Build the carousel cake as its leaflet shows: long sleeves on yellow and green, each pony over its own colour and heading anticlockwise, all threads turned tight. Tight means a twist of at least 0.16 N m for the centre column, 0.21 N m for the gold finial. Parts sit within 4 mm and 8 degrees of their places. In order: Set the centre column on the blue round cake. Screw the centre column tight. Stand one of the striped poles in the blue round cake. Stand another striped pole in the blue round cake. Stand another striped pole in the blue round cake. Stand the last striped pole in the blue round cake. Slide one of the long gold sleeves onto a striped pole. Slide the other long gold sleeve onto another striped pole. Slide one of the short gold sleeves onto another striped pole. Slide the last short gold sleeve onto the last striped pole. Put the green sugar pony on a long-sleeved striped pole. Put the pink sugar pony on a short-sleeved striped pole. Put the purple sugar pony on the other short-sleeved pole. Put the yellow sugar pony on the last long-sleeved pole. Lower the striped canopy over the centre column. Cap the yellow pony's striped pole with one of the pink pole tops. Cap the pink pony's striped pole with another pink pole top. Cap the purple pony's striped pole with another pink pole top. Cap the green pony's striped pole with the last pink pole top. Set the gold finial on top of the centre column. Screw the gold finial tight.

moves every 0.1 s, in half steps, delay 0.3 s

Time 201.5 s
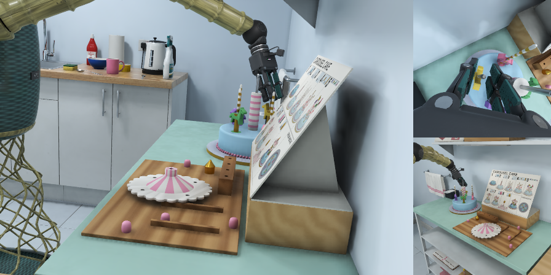C514 R564548611531587461421500438029e439463591

R554500421500486502500e527532447
R552504409500482502500
R524500406500482502500
R480500406500482502500
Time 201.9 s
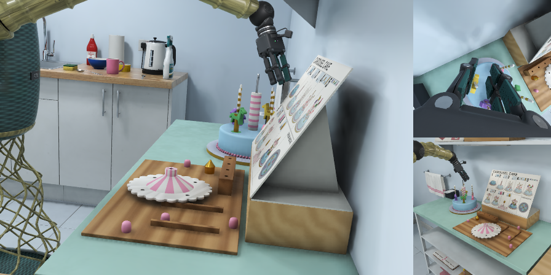C514 R570536604531587462424499435029e440463586

R446498413500482500500
R428498419502484500500e446404413
R423504425502484504500e446418415
R425512425500484504500e449432423
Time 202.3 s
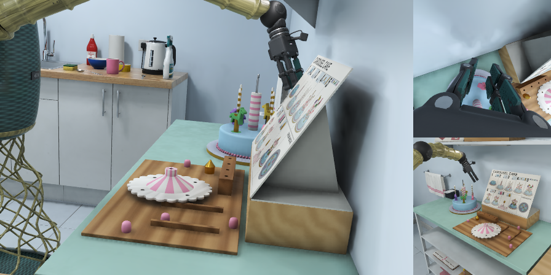C514 R573537581534588467435497424029e438454567

R427518425500486504500e451442427
R427524425500486504500e455454429
R427528425500486504500e455462429
R427532425500486504500
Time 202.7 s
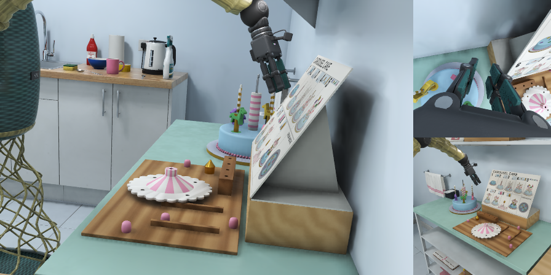C514 R559538567537588472444498417029e429441554

R427530427500484504523
R427528427500486504500
R427528427500486504500e457482431
R429530427500486504500e457486427
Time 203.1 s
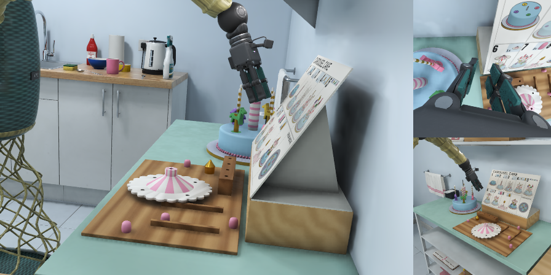C514 R540545548539589477455497411029e416430535

R429532425498486504500e457488429
R427530427498486504500e455490433
R427530427500484504500
R427530427500484502500
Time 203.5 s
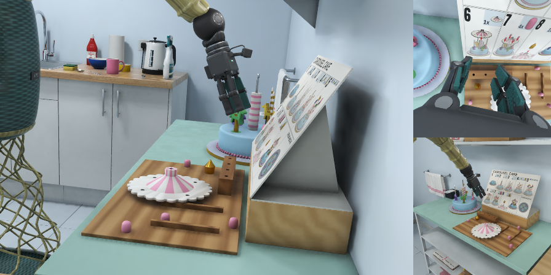C514 R526551534540590481464496407052e409427524

R427532427500486502500
R429530429498486504500e449504431
R433526433498486504500e449510429
R437526437500488502500e453510437
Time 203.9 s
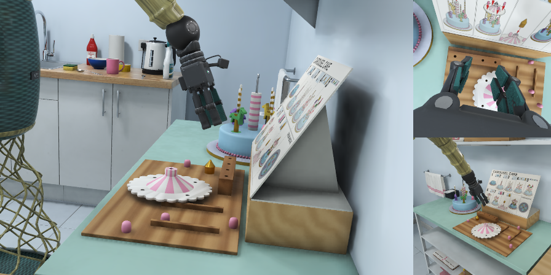C514 R510558518540590485475495403052e398425509

R449522449500492502500e461508453
R465514467498494502500e473508467
R484506482e486506480
R494502494e496502494
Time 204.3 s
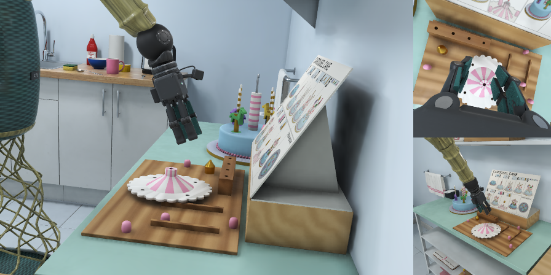C514 R494564501540591490487495401052e385427492

hold
hold
hold
R500522502
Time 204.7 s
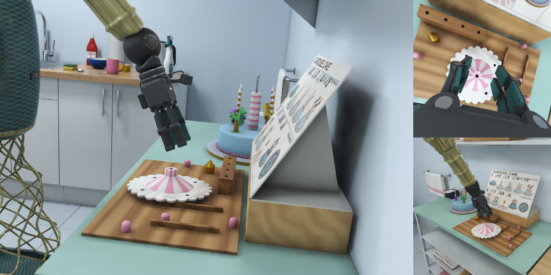C514 R490566498540591490489494401052e383427490

R498548500
R500558502
R500554502
R498542502
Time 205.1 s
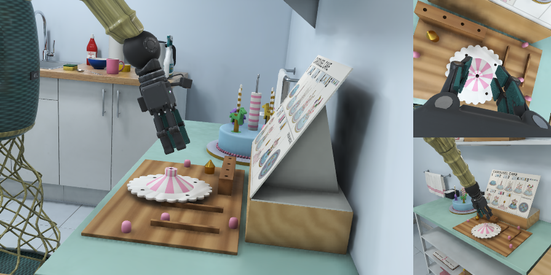C514 R490569498540591490489494401052e385428491

R498528502
R498514502
hold
hold
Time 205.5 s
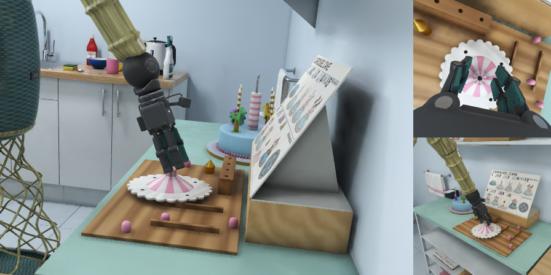C514 R490580498540591490488494401052e396429499

R500498500500500500460
R500498500500500500460
R500498500500500500460
R500500500500500500467
